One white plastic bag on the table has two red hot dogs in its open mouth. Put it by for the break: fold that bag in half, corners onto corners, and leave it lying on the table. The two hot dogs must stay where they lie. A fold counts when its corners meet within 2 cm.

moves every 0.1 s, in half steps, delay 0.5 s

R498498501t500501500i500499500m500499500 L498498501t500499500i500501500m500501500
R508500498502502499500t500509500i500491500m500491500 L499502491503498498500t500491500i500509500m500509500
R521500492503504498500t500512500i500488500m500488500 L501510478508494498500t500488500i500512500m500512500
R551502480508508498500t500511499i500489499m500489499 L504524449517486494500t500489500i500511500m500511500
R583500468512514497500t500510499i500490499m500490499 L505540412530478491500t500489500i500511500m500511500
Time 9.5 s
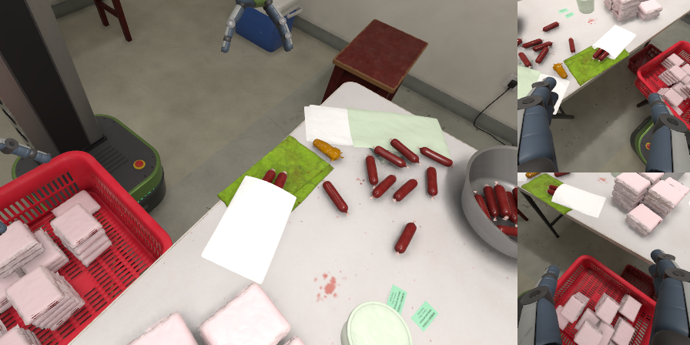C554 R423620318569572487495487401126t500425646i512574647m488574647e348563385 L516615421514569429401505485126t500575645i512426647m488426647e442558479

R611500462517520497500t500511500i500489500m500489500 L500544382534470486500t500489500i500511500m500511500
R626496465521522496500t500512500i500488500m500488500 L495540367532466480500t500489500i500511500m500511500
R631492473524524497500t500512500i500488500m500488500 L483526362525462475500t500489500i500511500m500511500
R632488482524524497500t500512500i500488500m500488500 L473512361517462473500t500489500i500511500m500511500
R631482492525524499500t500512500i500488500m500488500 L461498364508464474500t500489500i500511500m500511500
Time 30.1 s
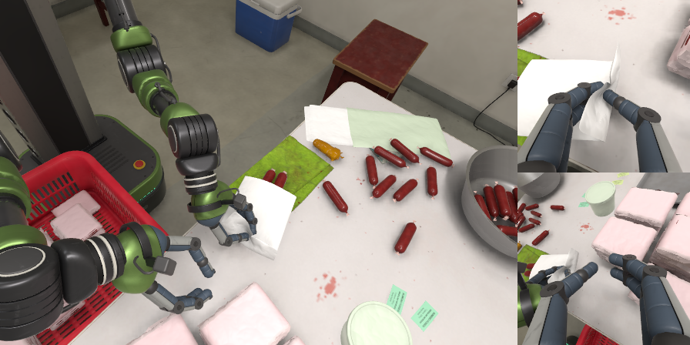C554 R497631288574568496478518404016t500483646i512516646m488516647e398623335 L515660324563576484461513409000t500507644i512493646m488493645e446639421

L517470543458500519500
L520476548455500518500
L520480551455500518500
L521486553455500518500i500504498
L521488553457500517500
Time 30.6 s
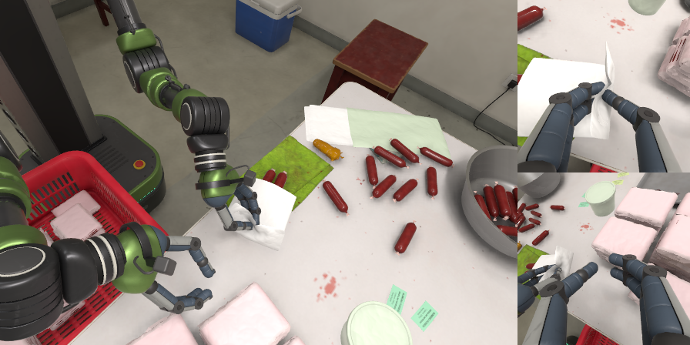C554 R497631288574567496478518404016t500483646i512516646m488516647e398623335 L517655328556576468461491408000t500506643i512494645m488494645e447645428

L522496555457500517500
L521502557458500519500
L523508561456500520500
L523514561458500519500
L522518559464498515500
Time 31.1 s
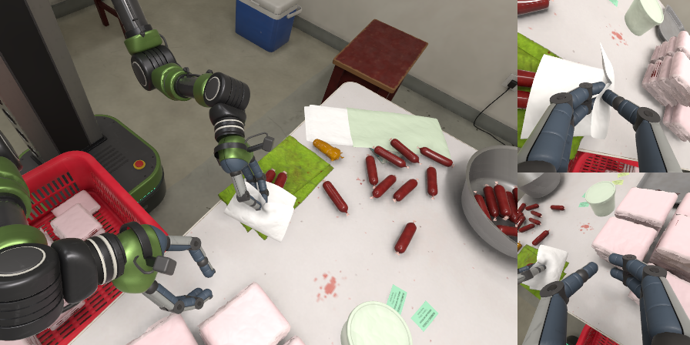C554 R497631288574568496478518404016t500483646i512516646m488516647e398623335 L521651337546569444465456417000t500506643i512494646m488494645e448654441

L521518553473498510500
L515516540484500505500
L510510527490500504500
L504504514
hold
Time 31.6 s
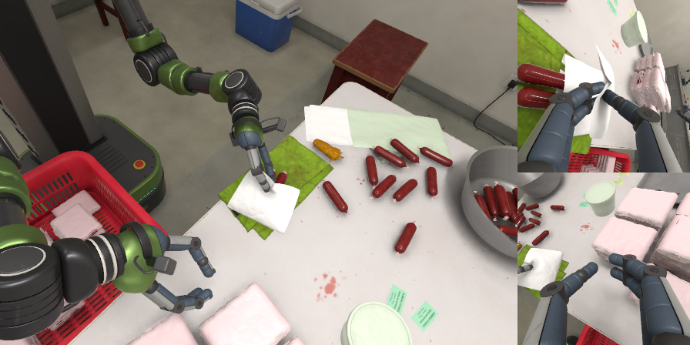C554 R497631288574568496478518404016t500483646i512516646m488516647e398623335 L526651349537554424473428436000t500506643i512494645m488494645e446661454

hold
hold
hold
hold
L497498499
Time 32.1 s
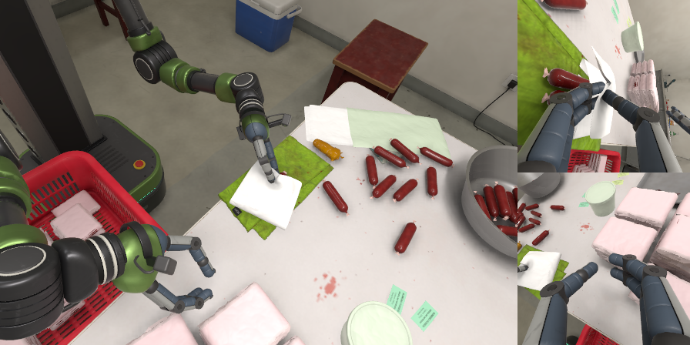C554 R497631288574568496478518404016t500483646i512516646m488516647e398623335 L528654356536547419477421444000t500506643i512494645m488494645e445663460

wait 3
L497496499
L497494499t500501500i500499500m500499500
L499492503t500509502i500492501m500492501
L504492510t500513502i500487501m500487501
L510490524t500512502
L513488541
L513476560
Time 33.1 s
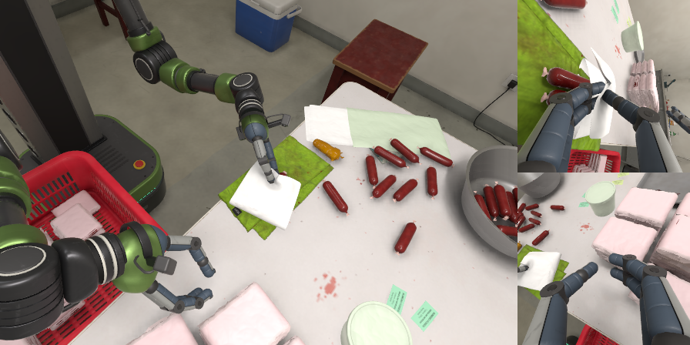C554 R497631288574568496478518404016t500483646i512516646m488516647e398623335 L528654355536547419477421443000t500506643i512494645m488494645e444663460

L508464570502500499500t500501500
L497450572511500495500
L490444567523500491500
L482440558531500486500
L478442549536500485500
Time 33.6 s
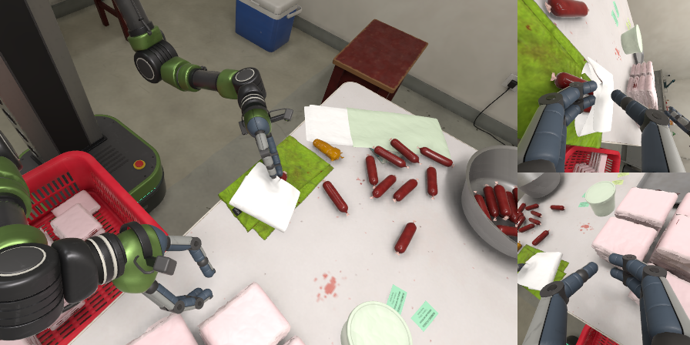C554 R497631288574568496478518404016t500483646i512516646m488516647e398623335 L530652360536547419477421443021t500520646i512482647m488482646e445663461

L473444540537500484500
L473448536537500484500
L475460527530500488500
L484472519523500491500
L490486511
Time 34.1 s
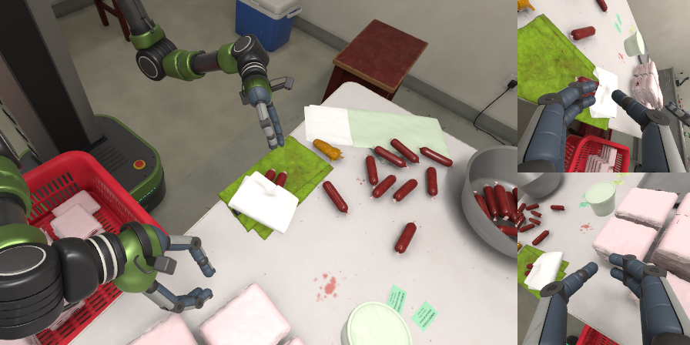C554 R497631288574568496478518404016t500483646i512516646m488516647e398623335 L529642374539555426472431434022t500520646i512481647m488481646e445664465

hold
hold
hold
L502496487
L506498471
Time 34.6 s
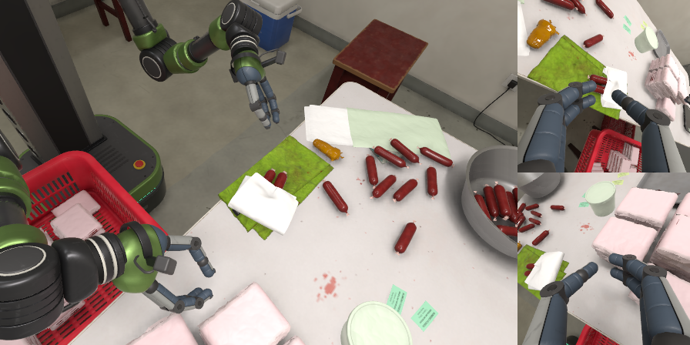C554 R497631288574568496478518404016t500483646i512516646m488516647e398623335 L524633381545566440466450420022t500520646i512481647m488481646e449662462

L513498438501502502500
L520500410
L525500391499502503500
L525504388
L523510392499500503500
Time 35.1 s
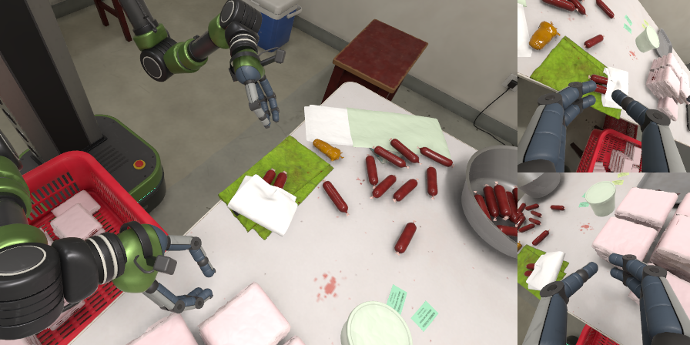C554 R497631288574568496478518404016t500483646i512516646m488516647e398623335 L524633380545567441466451420022t500520646i512481647m488481646e450661461

L521514398499500503500
L518522404499502503500
L518530411499502503500
L515542421
L510552428499502503500
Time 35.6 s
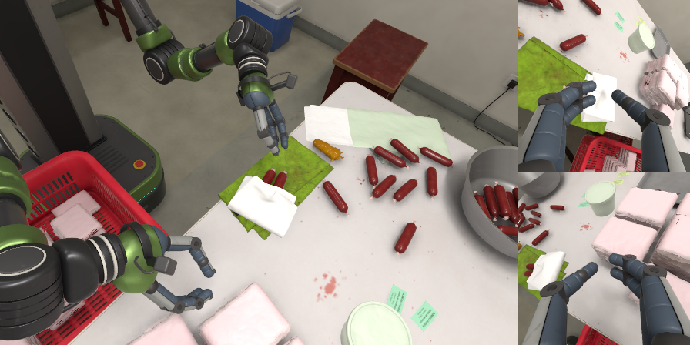C554 R497631288574568496478518404016t500483646i512516646m488516647e398623335 L529634359543568440466451420022t500520646i512481647m488481646e455655451

L507564439
L505572450
L501568464
L500558477
L497546488
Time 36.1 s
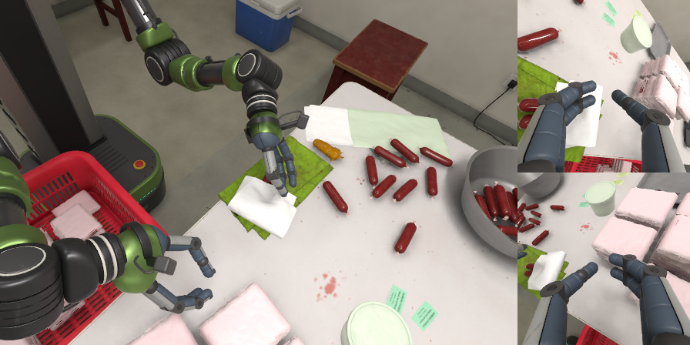C554 R497631288574568496478518404016t500483646i512516646m488516647e398623335 L533640339541569440466450420022t500520646i512481647m488481646e459647441

L498536497
L499522506
L500510512
L501500516
L500496519
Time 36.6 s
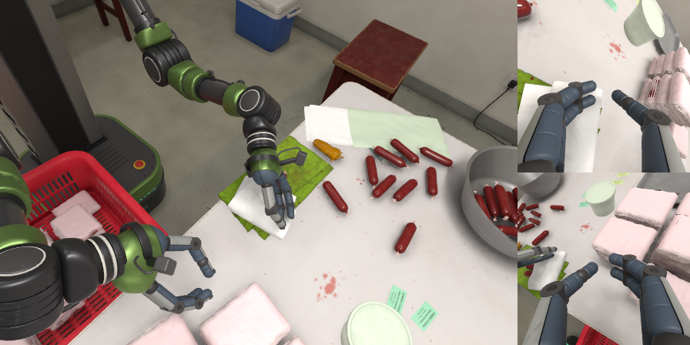C554 R497631288574568496478518404016t500483646i512516646m488516647e398623335 L534654330540569440466450420022t500520646i512481647m488481646e458645437

L500496519
L503496520
L502498518
L502498518
L502496518
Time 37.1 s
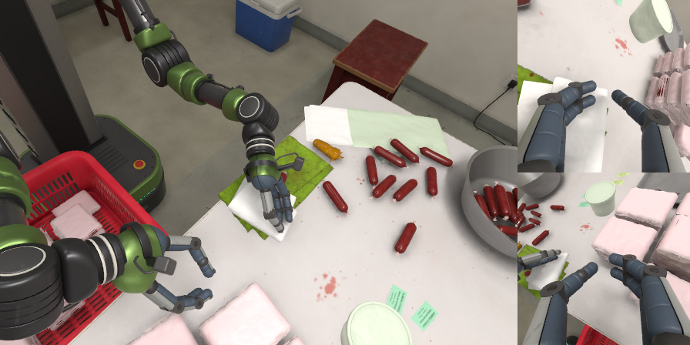C554 R497631288574568496478518404016t500483646i512516646m488516647e398623335 L534658331540569440466450420022t500520646i512481647m488481646e458646438

L502496518
hold
hold
hold
hold
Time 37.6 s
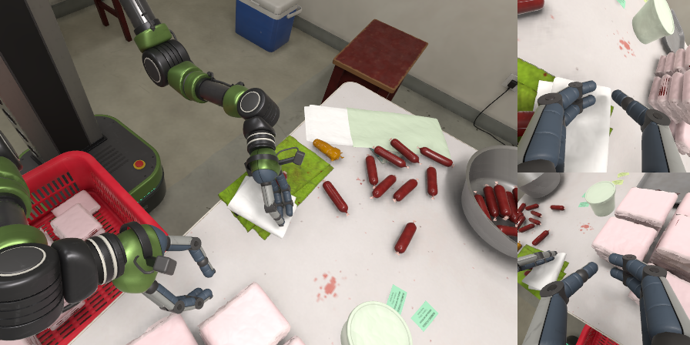C554 R497631288574568496478518404016t500483646i512516646m488516647e398623335 L535658334540569440466450420022t500520646i512481647m488481646e457648440

hold
Rt500493500i500508500m500507500 L499486503
Rt500486500i500514500m500514500 L500470507
L499446522
R500498504 L499430540
R506498513501502502500 L499426567
R518500526506504501500 L498434588502500499500
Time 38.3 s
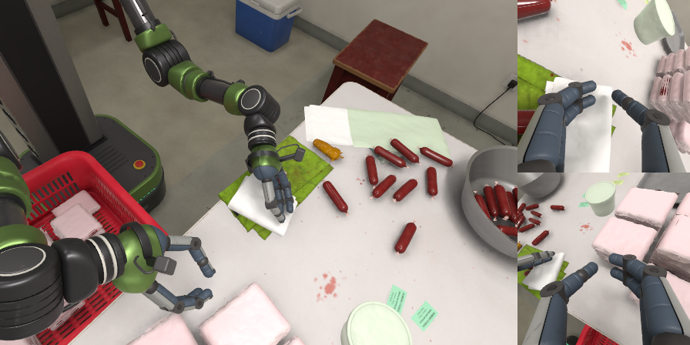C554 R497631288574568496478518404016t500483646i512516646m488516647e398623335 L535658336540569440466450420022t500520646i512481647m488481646e457649441

R538502550511510503500 L493450603503500498500
R556504571517516504500 L488460606507500496500
R569510585520518506500 L482472608507500496500
R572512587520520506500 L476480606509498495500
R575520583522520505500 L473488606510498496500
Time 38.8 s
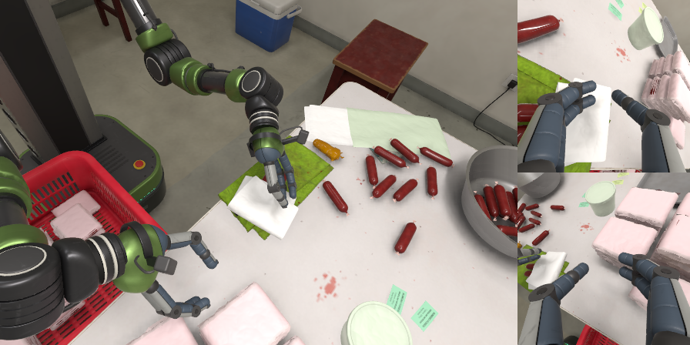C554 R498631288573568496478518404043t500469646i512529647m488530647e398623335 L535647342540569440466450420022t500520646i512481647m488481646e458649443

R574528579520520506500 L470494600510498496500
R575538572519518505500 L475496581508500498500
R576548566514514503500 L482498555505500497500
R574558560511512503500 L490498530
R570566556511512503500
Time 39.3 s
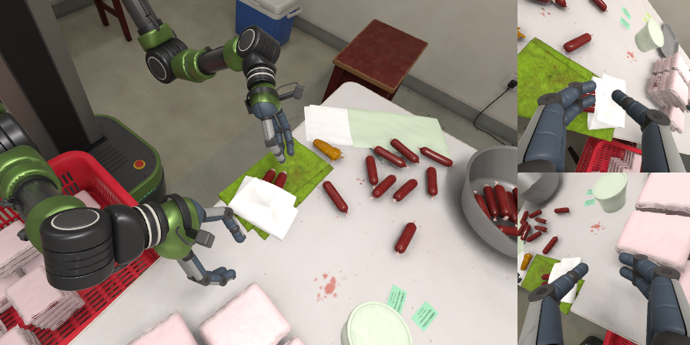C554 R509632302570571496467528410044t500469646i512530647m488530647e403626343 L532639364542570442465454418022t500520646i512481647m488481646e456655452

R560576552509510504500
R551580548508508502500
R537572541
R524558532
R513536525
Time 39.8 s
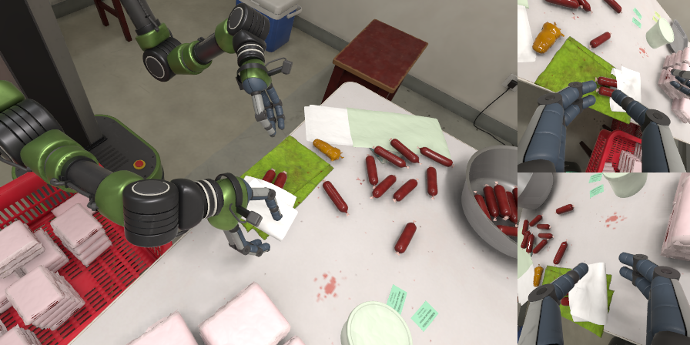C554 R526642318567574497455537419044t500469646i512530647m488530647e410626352 L528638380544572446465459416022t500520646i512481647m488481646e452660459

R507518524
R505502523
R505494523
R505488523
R504486521
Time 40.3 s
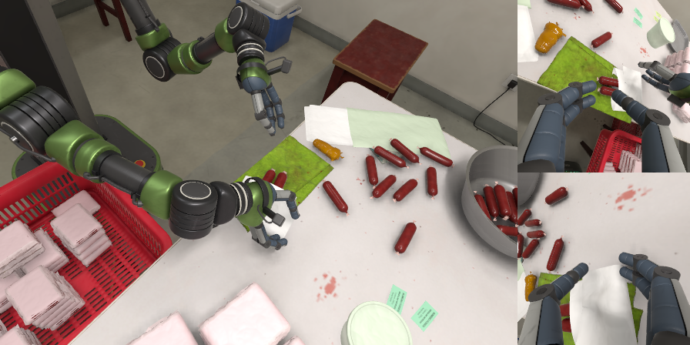C554 R537658327565576498450541424044t500469646i512530647m488530647e415623357 L528638381544572446465459416022t500520646i512481647m488481646e452660460

R502488515
hold
hold
hold
hold
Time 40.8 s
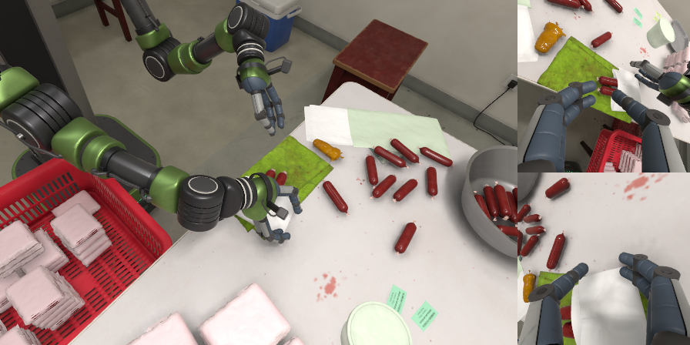C554 R539659332566575497450541424044t500469646i512530647m488530647e416624359 L528638380544572446465459416022t500520646i512481647m488481646e452660460

hold
hold
R494498499
hold
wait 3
R497490507
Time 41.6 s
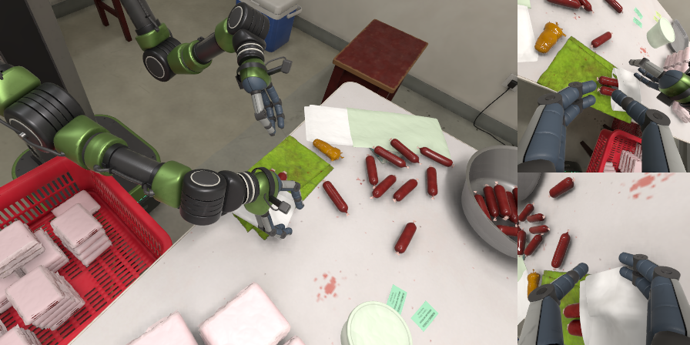C554 R540658334566575498450541424044t500469646i512530647m488530647e416624360 L528638380544572446465459416022t500520646i512481647m488481646e452660460

R497480511
R491460512
R482442509
R466436498
R452440483497498499500
R440452471496496498500
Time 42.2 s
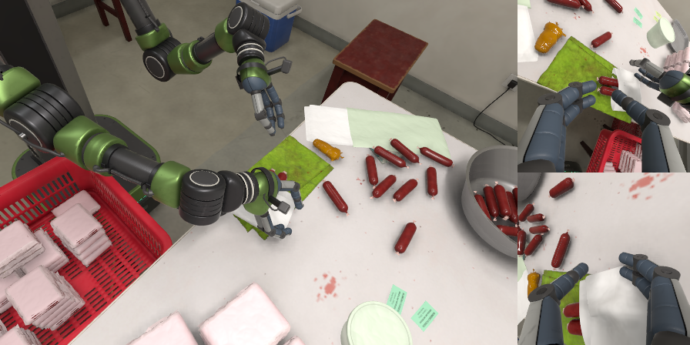C554 R539658334566575498450541424044t500469646i512530647m488530647e416624360 L528638380544572446465459416022t500520646i512481647m488481646e452660460

R432466466496496498500
R428478467496494498500
R427488465
R440492471497496499500
R459496479
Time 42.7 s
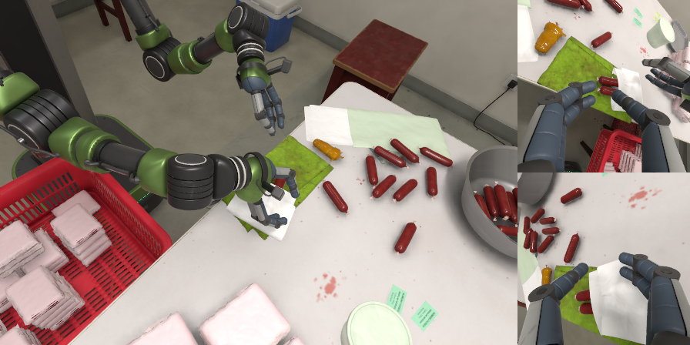C554 R534646333566575497451540423044t500469646i512530647m488530647e414629361 L528638381544572446465459416022t500520646i512481647m488481646e452660460

R478498490499498498500
hold
hold
hold
hold
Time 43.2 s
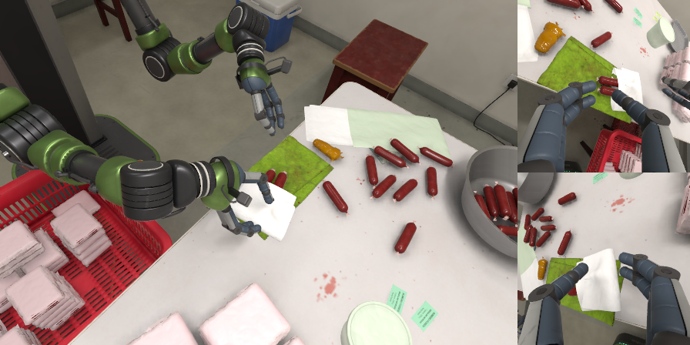C554 R520643326567574497454539420044t500469646i512530647m488530647e406637358 L528638380544572446465459416022t500520646i512481647m488481646e452660460

hold
hold
R500500500
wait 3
R503504501
R510512496501502502500
R524528493504504502500
R536542490504506502500
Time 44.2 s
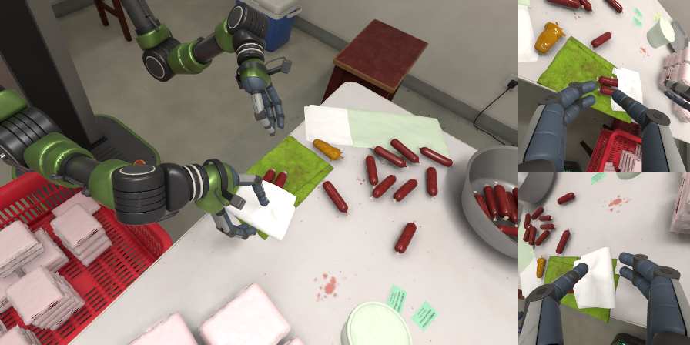C554 R518643325568574498454539420044t500469646i512530647m488530647e404638357 L528638380544572446465459416022t500520646i512481647m488481646e452660460

R542554493504506502500
R540558496504506502500
R537560503
R532558511
R525542518
R515522524
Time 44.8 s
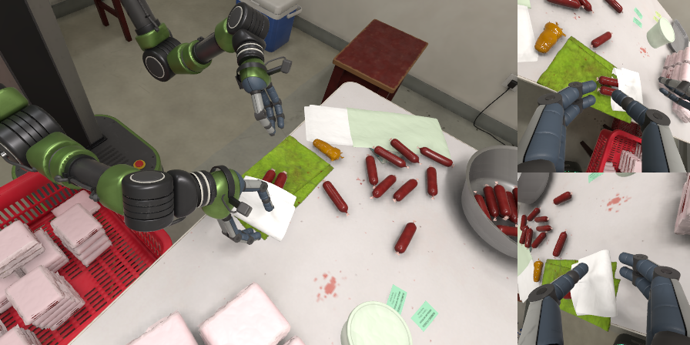C554 R522647324567575498453540422044t500469646i512530647m488530647e406635357 L528638380544572446465459416022t500520646i512481647m488481646e452660460

R510504524
R507496524
R507494524
R507492524
R506492522
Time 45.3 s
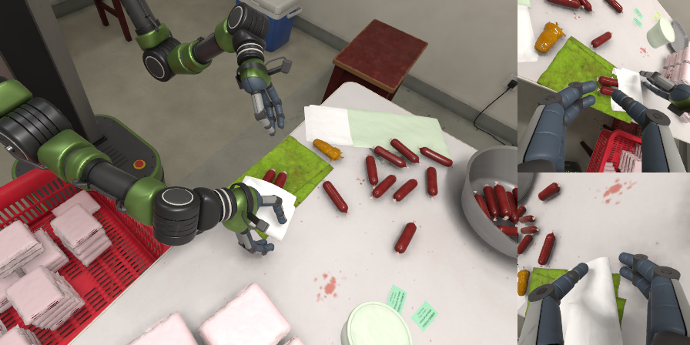C554 R530660325566575497450541424044t500469646i512530647m488530647e410630357 L528638380544572446465459416022t500520646i512481647m488481646e452660460

R505492520
R504494518
R503494517
hold
R500496507
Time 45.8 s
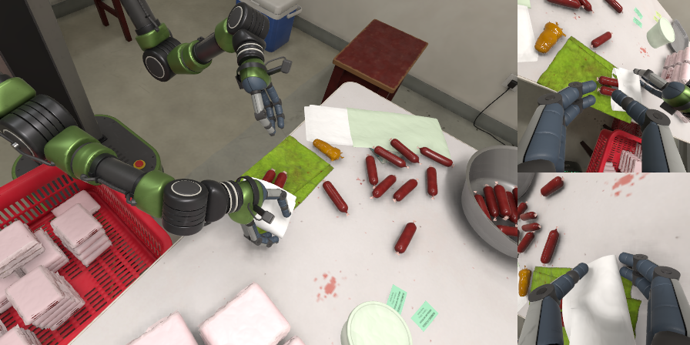C554 R533660330566575497450541423044t500469646i512530647m488530647e411631360 L528638380544572446465459416022t500520646i512481647m488481646e452660460

hold
hold
hold
R490498504
R485498507
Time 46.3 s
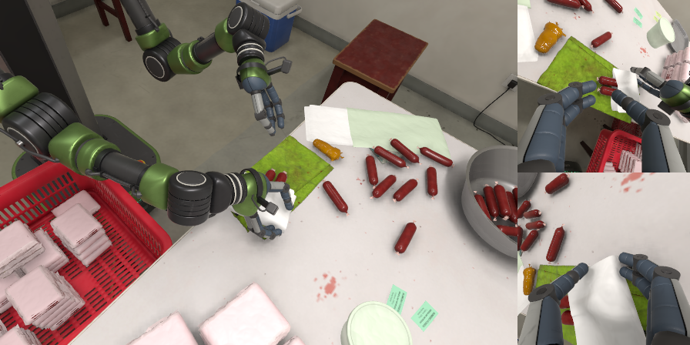C554 R534659333566575497450541423044t500469646i512530647m488530647e412631361 L528638380544572446465459416022t500520646i512481647m488481646e452660460

R481498512
R483496515
R486496516
R491494515
hold
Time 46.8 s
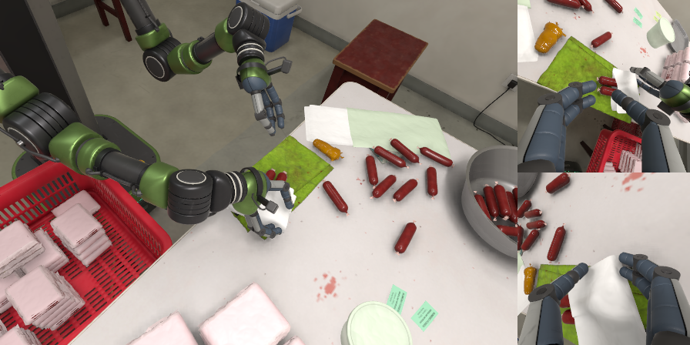C554 R534659334566575497450541424044t500469646i512530647m488530647e412632362 L528638380544572446465459416022t500520646i512481647m488481646e452660460

R496498505
R496500498
R494500494
R494500490
R493500488
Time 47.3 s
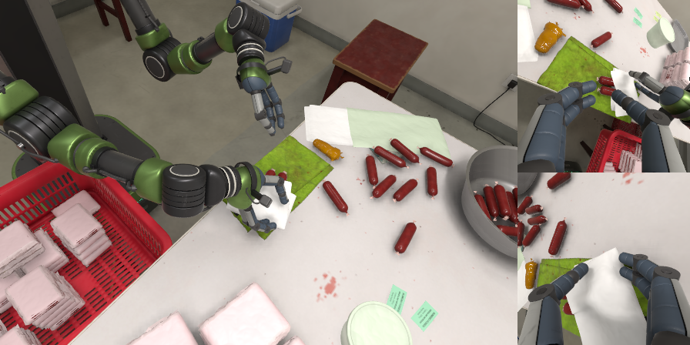C554 R531659337566575497450541423044t500469646i512530647m488530647e409636364 L528638380544572446465459416022t500520646i512481647m488481646e452660460

R492500486
R491498485
R488496481
R483490475
R475478471
